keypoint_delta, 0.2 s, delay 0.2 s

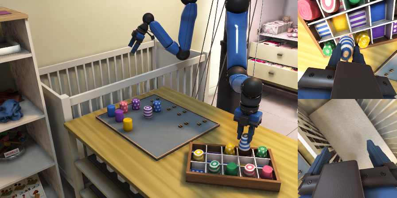R -129 528 1894, -52 85 3, -21 -16 97, 94. L 369 659 988, -1 100 0, -79 -1 62, 30. Base. Camera 1555, -1 43 90, 100 3 0

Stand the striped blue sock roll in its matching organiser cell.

R500500500 L564518448504499495497499501 B500500500
